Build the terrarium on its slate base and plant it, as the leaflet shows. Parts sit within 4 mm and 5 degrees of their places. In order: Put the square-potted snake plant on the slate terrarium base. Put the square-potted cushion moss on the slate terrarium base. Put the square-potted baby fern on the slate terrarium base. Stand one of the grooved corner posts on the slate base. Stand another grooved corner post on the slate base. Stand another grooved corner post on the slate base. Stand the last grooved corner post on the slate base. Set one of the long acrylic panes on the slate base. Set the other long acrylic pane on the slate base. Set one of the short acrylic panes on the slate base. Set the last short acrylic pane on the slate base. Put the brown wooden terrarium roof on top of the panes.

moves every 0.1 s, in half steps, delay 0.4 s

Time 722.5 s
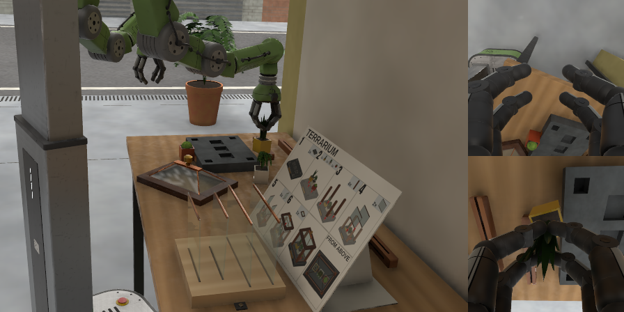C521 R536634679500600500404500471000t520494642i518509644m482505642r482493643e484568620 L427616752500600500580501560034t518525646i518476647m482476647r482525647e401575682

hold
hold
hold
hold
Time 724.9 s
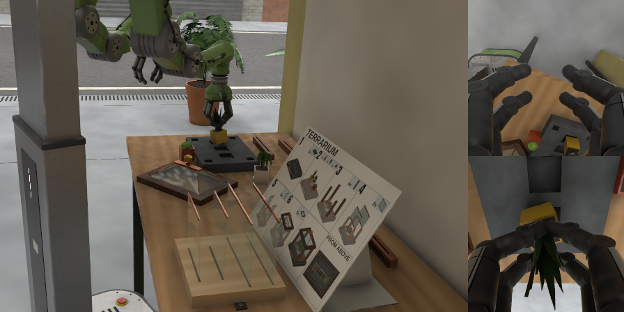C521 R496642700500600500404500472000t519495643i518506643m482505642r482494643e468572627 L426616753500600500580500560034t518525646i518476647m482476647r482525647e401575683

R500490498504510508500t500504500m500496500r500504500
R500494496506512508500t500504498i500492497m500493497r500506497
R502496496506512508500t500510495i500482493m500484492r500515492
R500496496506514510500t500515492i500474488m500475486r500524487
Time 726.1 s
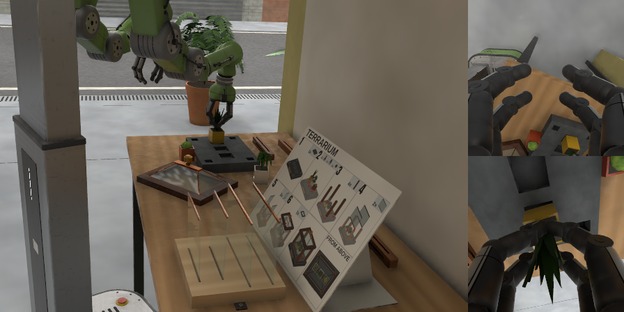C521 R495640700488599509401489491000t519496645i518507645m482505646r482495646e471574624 L426616752500600500580500560034t518525646i518476647m482476647r482525647e401575683

R500498496498502498500
R500496496496502496500
R500496498494502496500
R500500498
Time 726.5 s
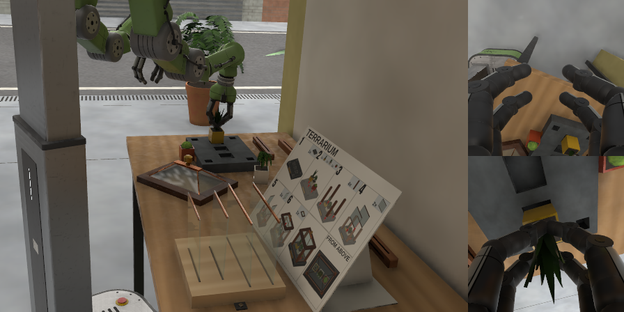C521 R495640700486599510401487493000t519496645i518507645m482505646r482495646e471574623 L426616752500600500580500560034t518525646i518476647m482476647r482525647e401575682

R500504496498502498500
R498508496
R498512496
R500514498
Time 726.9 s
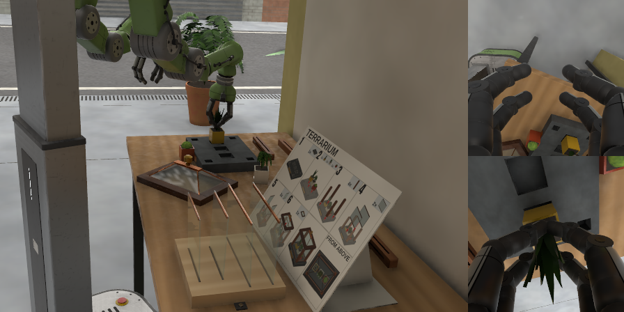C521 R496640699489599507401489495000t519496645i518507645m482505646r482495646e471573625 L426616752500600500580500560034t518525646i518476647m482476647r482525647e401575683

R500516498
R500510498
hold
hold
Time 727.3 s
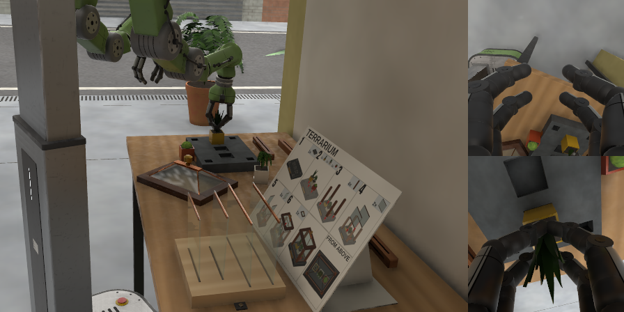C521 R496642699490599506401490496000t519496645i518507645m482505646r482495646e471574625 L426616752500600500580500560034t518525646i518476647m482476647r482525647e401575682

Ri500480489m500477487
Rt500502497i500492495m500490494r500510494
Rt500481501i500515501m500515500r500485501
Rt500470502i500531502m500532501r500468501
Ri500533502m500533501r500467501
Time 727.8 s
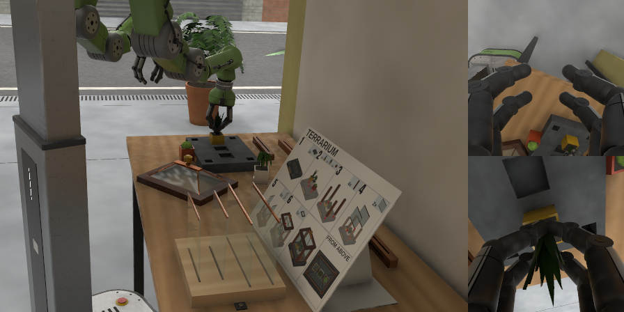C521 R496644699490599506401490496000t519496645i518507645m482505646r482495646e471574625 L426616752500600500580500560034t518525646i518476647m482476647r482525647e401575683

Rt500479500r500476501
hold
Rr500496500
Ri500501500
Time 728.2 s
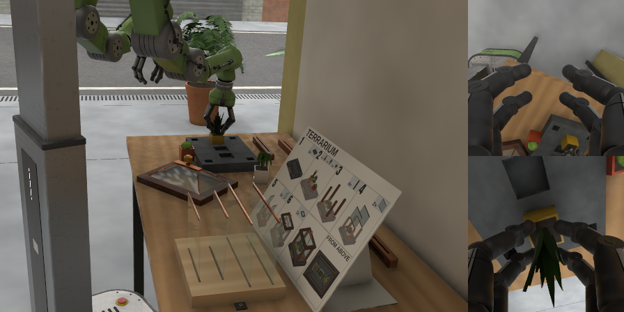C521 R496644699490599506401490496042t519471647i518529647m482528647r482472647e471574625 L426616752500600500580500560034t518525646i518476647m482476647r482525647e401575683

hold
R498496498 L498498498500498500500
R498478498 L494498502500486500500
R500452496 L490498506500472500500
R500424498 L484498510500456500500
R500406498 L480498516502446500500
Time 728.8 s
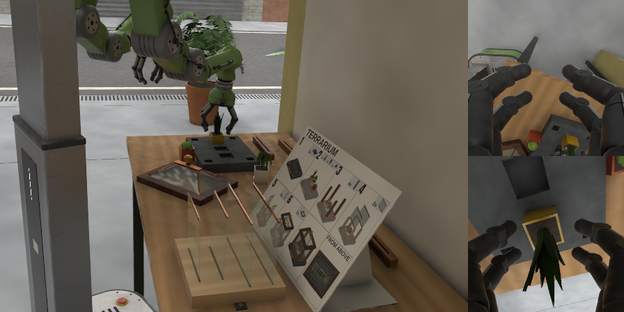C521 R496644699490599506401490496063t519460646i518540646m482539646r482461647e471574625 L426616752500600500580500560034t518525646i518476647m482476647r482525647e401575683

R500394498 L476498518502438500500
R498396496498502500500 L476496520500436500500
R486426486498520494500 L474498520500434500500e498498520
R470462474498538488500 L474498520500434502500e498498516
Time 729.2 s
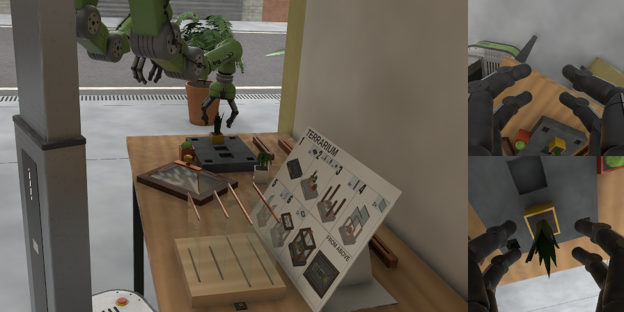C521 R496633699490599507401490496063t519460646i518540646m482539646r482461647e470571624 L424616754500600499564500577034t518525646i518476647m482476647r482525647e401576685

R462498463498550484500 L474498518502434502500
R461518461500554484500 L476496518502436500500
R461530461502554484500 L474496520502436500500e496498520
R460532463506554484500 L476498518500436500500e496492516
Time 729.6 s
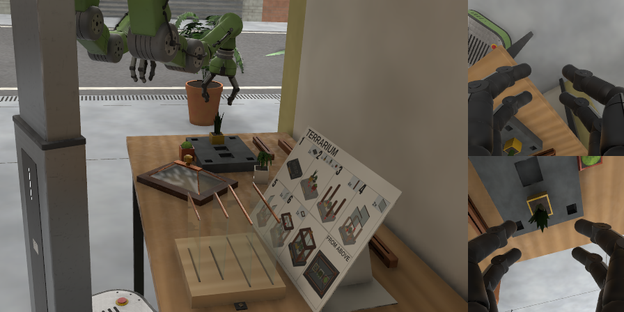C521 R494616698494600508400493505063t519460646i518540646m482539646r482461647e468569622 L418617759500600499522501597034t518525646i518476647m482476647r482525647e400576688

R460532463508554484500e465530450 L478498518500438500500e496496518
R459532461510554484500e480510470 L480498516500442500500e496506518
R459530461512554482500 L482496512502452500500
R459530461516554482500 L486498508502466500500
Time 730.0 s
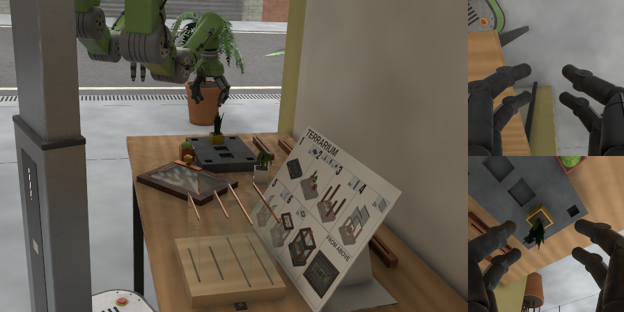C521 R486619691508599509409504542063t519460646i518540646m482539646r482461647e459577612 L413616764500600500476500597034t518525646i518476647m482476647r482525647e399576691

R461530461518552484500 L494498502500482500500
R462532463518550486500 L498498498
R462540465520548486500
R466548470518544486500
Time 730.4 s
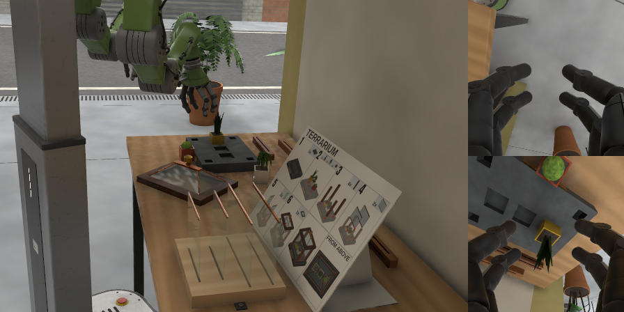C521 R479626683524596510433509573063t519460646i518540646m482539646r482461647e453581600 L409616767500600500441500581034t518525646i518476647m482476647r482525647e398577694

R478550480512528492500
R490546490506512498500
R496528496504504500500
hold
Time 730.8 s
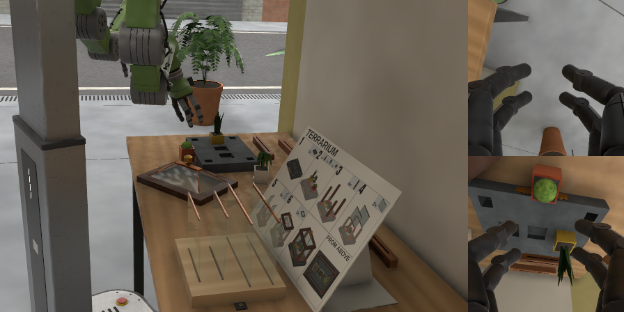C521 R471633677538592512463503593063t519460646i518540646m482539646r482461647e450586592 L409616767500600499437500578034t518525646i518476647m482476647r482525647e398577695

hold
R500498496
hold
hold
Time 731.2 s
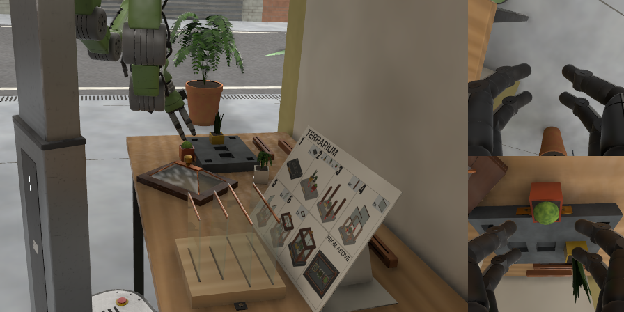C521 R469641675542590512473500596063t519460646i518540646m482539646r482461647e450588590 L409616767500600500437500578034t518525646i518476647m482476647r482525647e398577695

hold
L500498496
hold
hold
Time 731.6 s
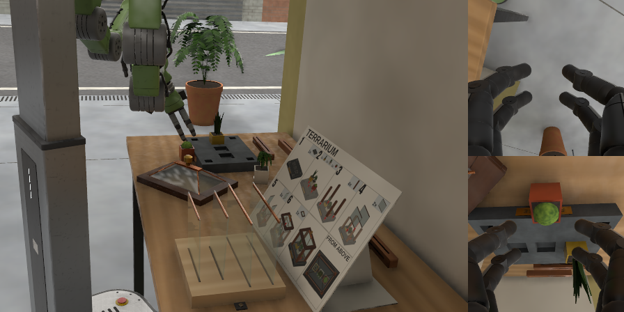C521 R469641675542590512472500596063t519460646i518540646m482539646r482461647e450588590 L409616767500600500438500578034t518525646i518476647m482476647r482525647e398577695

hold
R500522498t500503500i500496500m500496500r500504500
R498546498t500507499i500490499m500490499r500511499
R498562498498500500500t500503500i500496500m500496500r500505500
R498560498t500499500i500502500m500502500r500497500
R500550496i500505501
R500536496r500495500
R500518498
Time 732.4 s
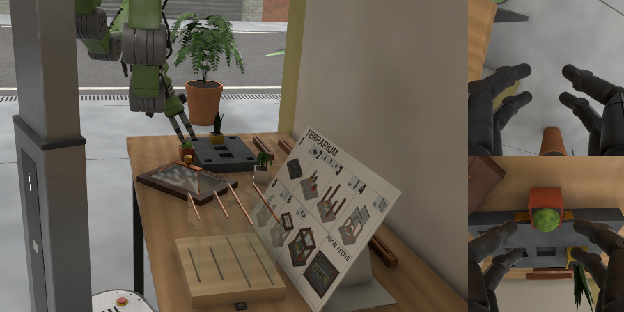C521 R469647675542590512473500596054t519464646i518534646m482534646r482466646e450589591 L409616767500600500438500578034t518525646i518476647m482476647r482525647e398577695

hold
hold
hold
Rt500505500i500495500m500495500r500505500
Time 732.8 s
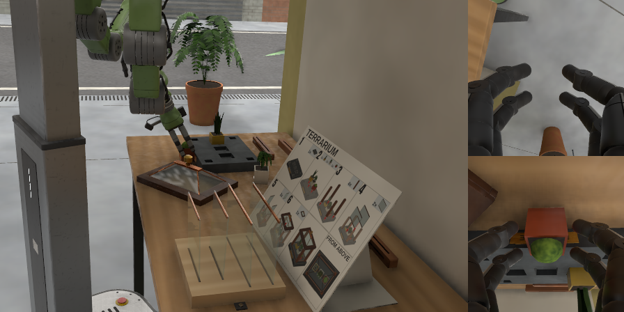C521 R469657675542590511473501596060t519462646i518538647m482538646r482462647e450591592 L409616767500600500438500578034t518525646i518476647m482476647r482525647e398577695

hold
Ri500495500r500505500
Rt500504500i500495500m500495500r500505500
Rt500504500i500495500m500495500r500505500
Rt500504500i500495500r500505500
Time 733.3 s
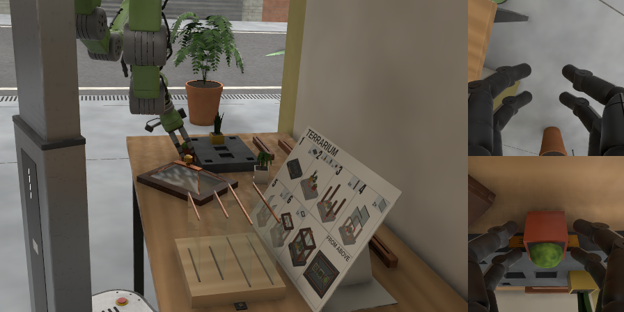C521 R469657675542590511472501596056t519464646i518536647m482536646r482463647e450591591 L409616767500600500438500578034t518525646i518476647m482476647r482525647e398577695

Rt500504500i500494500m500495500r500505500
Rt500504500i500494500m500495500r500505500
Rt500502500i500495499m500496500r500504499
Rt500509498i500486496m500487497r500514496
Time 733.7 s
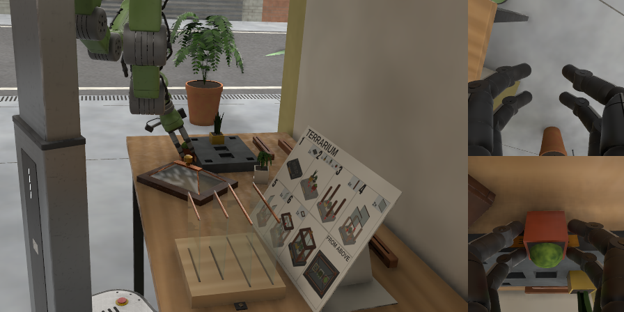C521 R469657675542590511472501596045t519469646i518531647m482531646r482469647e450591591 L409616767500600500438500578034t518525646i518476647m482476647r482525647e398577695

Rt500515495i500477492m500478493r500523492
Rt500518494i500474490m500475491r500526491
R498486496i500475491
R498464496m500476492
R510442496
R530428492
R554432485
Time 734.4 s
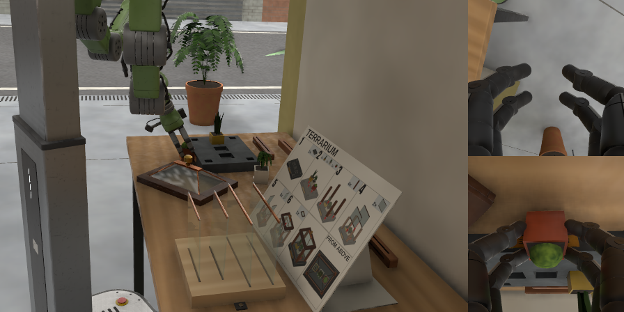C521 R469657675542590511473501596039t519472646i518528646m482528646r482472646e450591591 L409616767500600500438500578034t518525646i518476647m482476647r482525647e398577695

R582450477500500498500
R598468471
R602470471
R596478473
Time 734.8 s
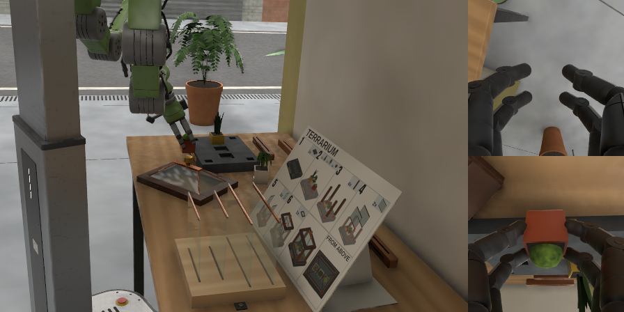C521 R473645674541590512472500596039t519472646i518527646m482528646r482472646e451589589 L409616767500600499438501578034t518525646i518476647m482476647r482525647e398577695

R590492475
R566512481
R534528488
R508530494
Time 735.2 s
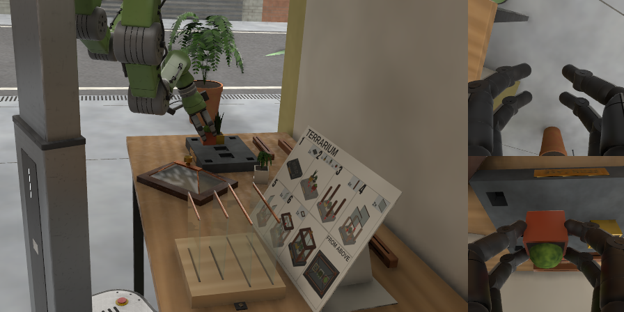C521 R493638669541590512472500596039t519472646i518527646m482528646r482472646e452588586 L409616767500600499438500578034t518525646i518476647m482476647r482525647e398577695

hold
R498502498
hold
hold
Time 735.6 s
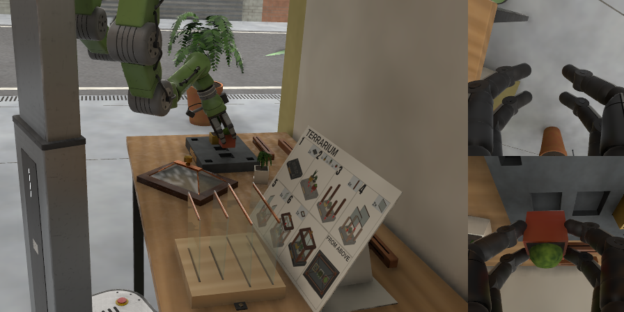C521 R504642666541590511472501596039t519472646i518527646m482528646r482472646e453589586 L409616767500600500438500578034t518525646i518476647m482476647r482525647e398577695

R500514498
R500526500500502500500
R498526500
R498518500
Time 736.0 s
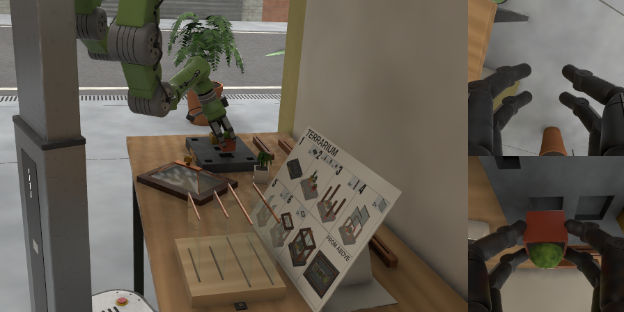C521 R504643666542590512472501596039t519472646i518527646m482528646r482472646e453589586 L409616767500600500438500578034t518525646i518476647m482476647r482525647e398577695

R498516498
R500514496
R500518496
R498522496
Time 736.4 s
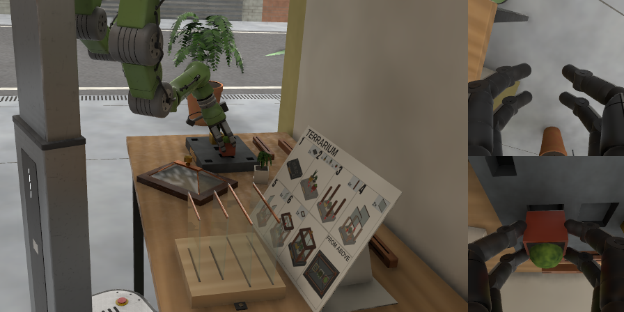C521 R504648667542590511473501596039t519472646i518527646m482528646r482472646e453590586 L409616767500600500438500578034t518525646i518476647m482476647r482525647e398577695

R500514498
R500504498
hold
hold
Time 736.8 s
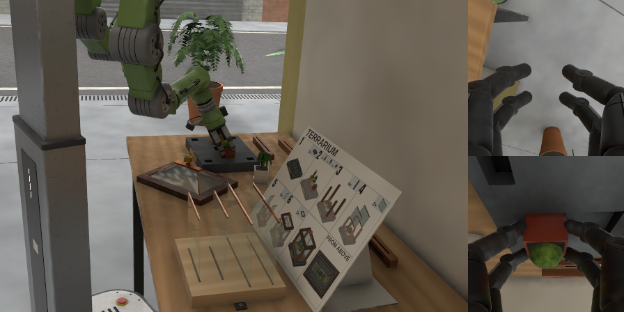C521 R504652666542590511473501596039t519472646i518527646m482528646r482472646e453591586 L409616767500600500438500578034t518525646i518476647m482476647r482525647e398577695

Rt500508498i500487497m500488497r500513497
Rt500501500i500499500m500499500r500501500
Rt500499500i500501500m500501500r500499500
Rt500499500i500502500m500502500r500499500
Rt500498500i500502500m500502500r500499500
Rt500498500i500502500m500502500r500498500
Rt500491500i500510500m500508500r500491500
Ri500513500m500509500r500490500
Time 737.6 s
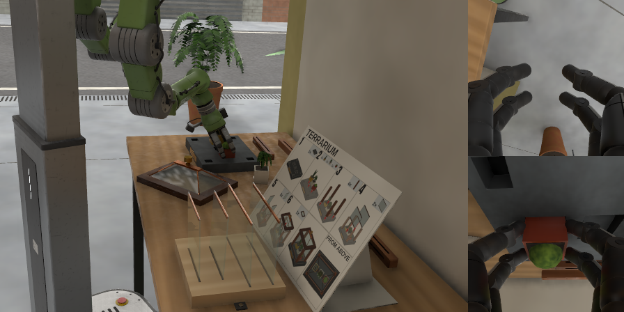C521 R504652666542590511473501596043t519470646i518529646m482529646r482470646e453591586 L409616767500600500438500578034t518525646i518476647m482476647r482525647e398577695

Ri500514500r500492500
Ri500512500r500497500
hold
hold
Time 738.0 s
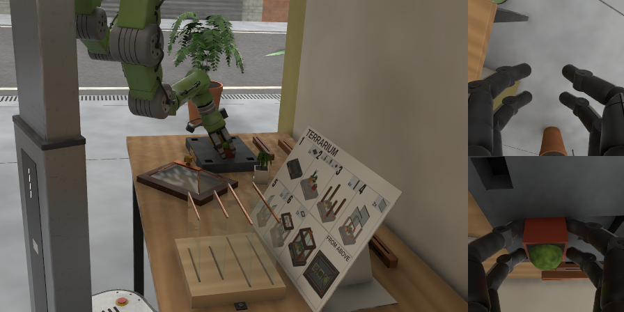C521 R504652666542590511473501596055t519463646i518534646m482535646r482464646e453591586 L409616767500600500438500578034t518525646i518476647m482476647r482525647e398577695

R500488498
R500464498i500499501
R500434498i500495500
R500408498i500494500
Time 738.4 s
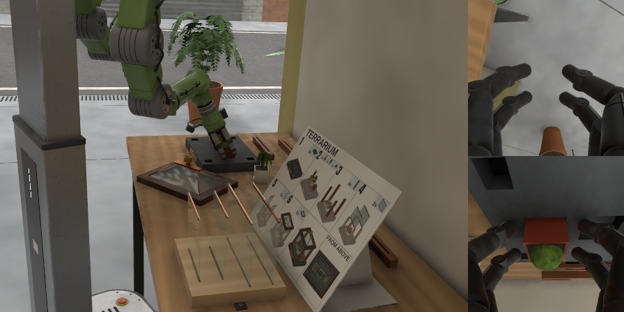C521 R504653666542590511473501596067t519461646i518544646m482539646r482461646e453591586 L409616767500600500438500578034t518525646i518476647m482476647r482525647e398577695

R510408486494488502500
R528430468482468508500
R543458455476454514500
R549478451474448516500
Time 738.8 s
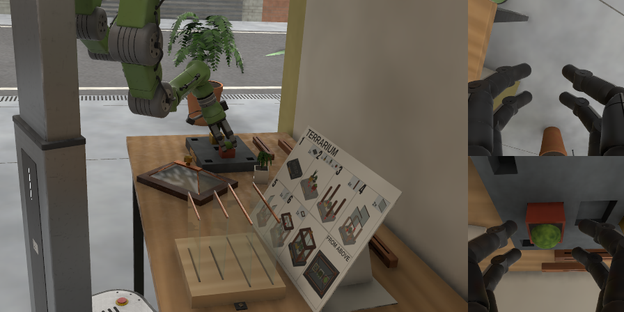C521 R504641666542590512473500596065t519461646i518542646m482539646r482461646e453589586 L409616767500600499438500578034t518525646i518476647m482476647r482525647e398577695

R551490447474444514500
R551492447476444514500
R549492447480442516500
R549492447482442516500
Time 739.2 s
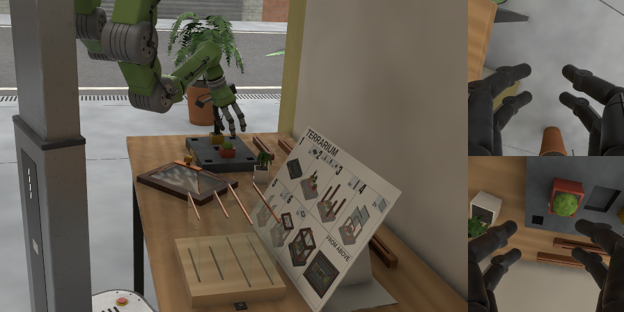C521 R511630659532594509446510584063t519461646i518540646m482539646r482461646e454586587 L409616767500600499438501578034t518525646i518476647m482476647r482525647e398577695

R549492447484442516500
R549492449486442518500
R547498449488442518500
R545506451490442518500
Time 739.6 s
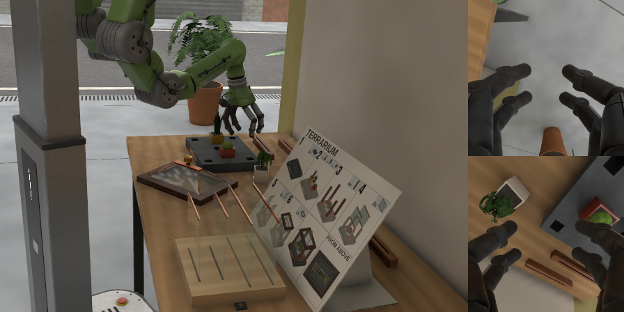C521 R521629648518598506416512553063t519461646i518540646m482539646r482461646e459582589 L409616767500600500438500578034t518525646i518476647m482476647r482525647e398577695

R535520460494454514500
R520534478496474508500
R506534490498490502500
R500518496
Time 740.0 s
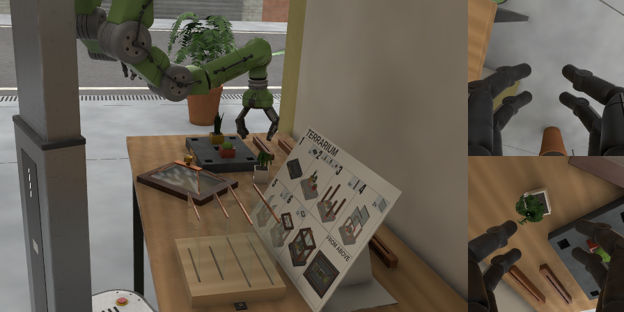C521 R531629638503600502401503513063t519461646i518540646m482539646r482461646e467578592 L409616767500600500438500578034t518525646i518476647m482476647r482525647e398577695

hold
hold
L500498498
hold
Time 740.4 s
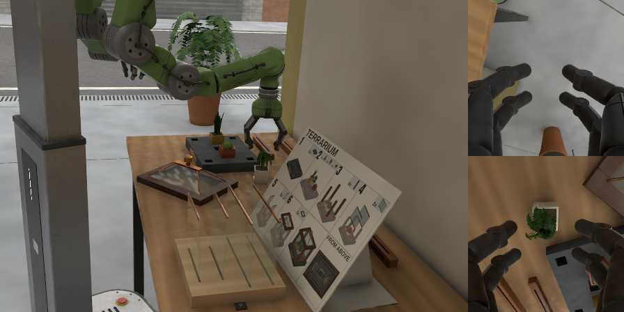C521 R533635635499600500400499501063t519461646i518540646m482539646r482461646e469578593 L409616767500600500438500578034t518525646i518476647m482476647r482525647e398577695

hold
R500500498
hold
hold
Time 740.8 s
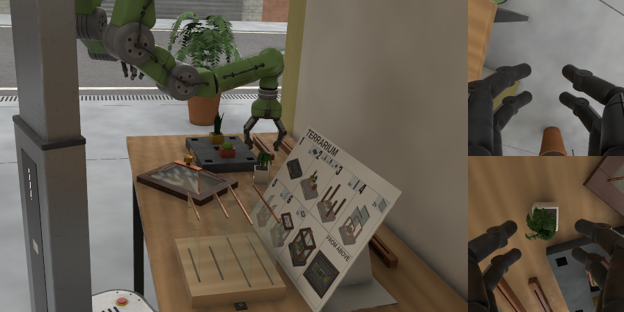C521 R533635635500600500400500501063t519461646i518540646m482539646r482461646e469578593 L409616767500600500438500578034t518525646i518476647m482476647r482525647e398577695

R498522498t499498500i500502500m500502500r500498500
R498546498
R498564498
R500568500
R500568498502500498500
R500560498
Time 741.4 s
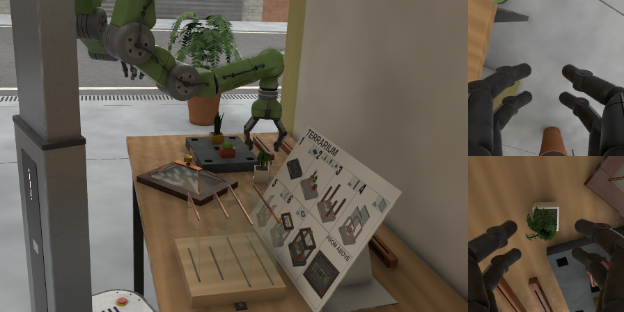C521 R533638635500600500400500501064t519460646i518540646m482540646r482460646e469580593 L409616767500600500438500578034t518525646i518476647m482476647r482525647e398577695

R498548498
R498532498
R498516498
R500504498
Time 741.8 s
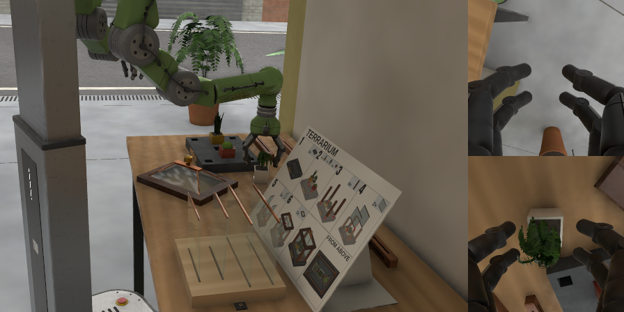C521 R533652636500600500400500501067t518459646i518542646m482541646r482459646e469583593 L409616767500600500438500578034t518525646i518476647m482476647r482525647e398577695

hold
hold
Rt500505500i500495500m500495500r500505500
hold
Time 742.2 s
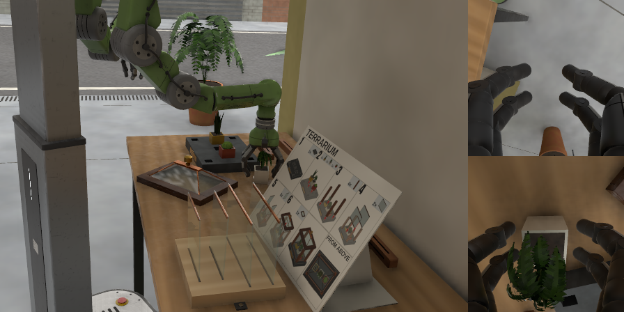C521 R533658636500600500400500501067t518459646i518542646m482541646r482459646e470584593 L409616767500600500438500578034t518525646i518476647m482476647r482525647e398577695

Rt500505500m500495500r500505500
Rt500505500i500495500m500495500r500505500
Rt500505500i500495500m500495500r500505500
Rm500495500r500505500
Rt500504500i500495500m500495500r500505500
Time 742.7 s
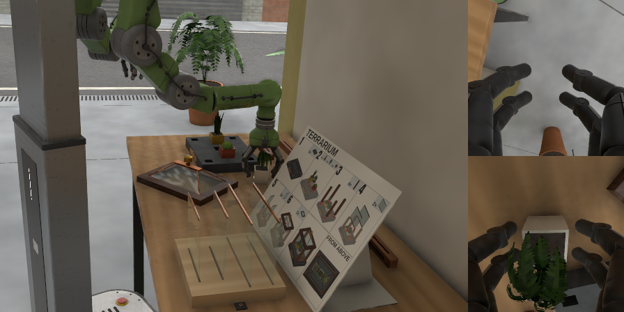C521 R533658636500600501400500501059t518463646i518538646m482537646r482463646e469584593 L409616767500600500438500578034t518525646i518476647m482476647r482525647e398577695

Rt500504500i500495500m500495500r500505500
Rt500504500m500495500r500505500
Rt500504500i500496500m500496500r500505500
Rt500499500i500499500m500501500r500499500
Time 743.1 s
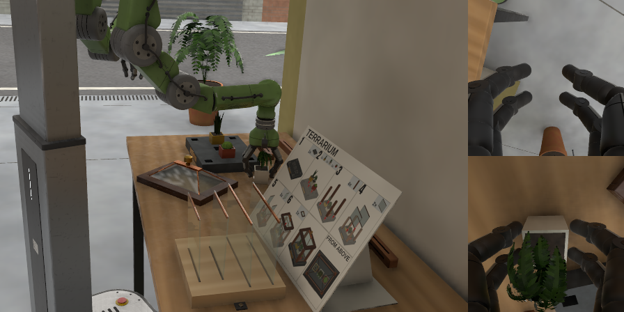C521 R533658636500600501400500501049t518468646i518533646m482532646r482468646e469584593 L409616767500600500438500578034t518525646i518476647m482476647r482525647e398577695

Rt500506499i500491498m500491498r500509498
Rt500513496i500482495m500481494r500519494
Rt500518494i500475492m500474491r500527491
R500486498
R500464498m500475492r500525492
R498436500r500524492
R496412500
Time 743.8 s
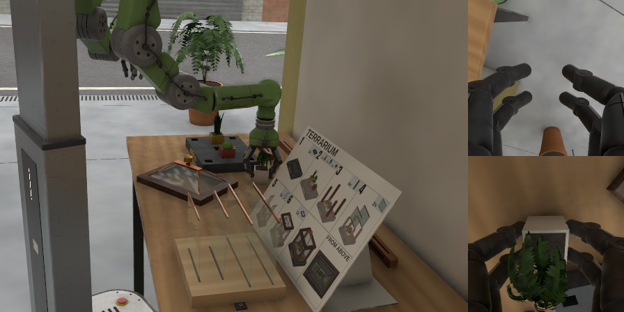C521 R533658636500600500400500501040t518473646i518528646m482528646r482472646e469584593 L409616767500600500438500578034t518525646i518476647m482476647r482525647e398577695

R490398512498498500500
R482398526498496500500
R465422548500492502500
R451458571500486502500
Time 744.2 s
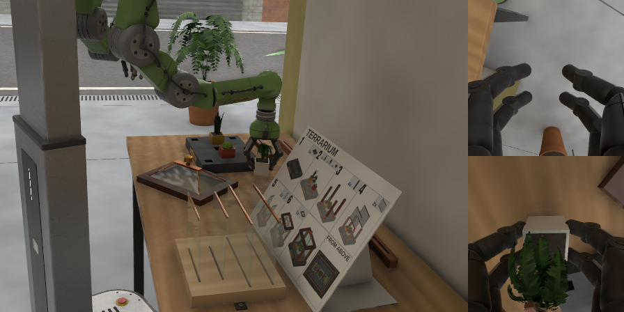C521 R533647636501600501400501501039t518473646i518528646m482528646r482473646e468582592 L409616767500600500438500578034t518525646i518476647m482476647r482525647e398577695

R441486587500484502500
R437498591500484500500
R435500589500484500500
R435500589500482500500
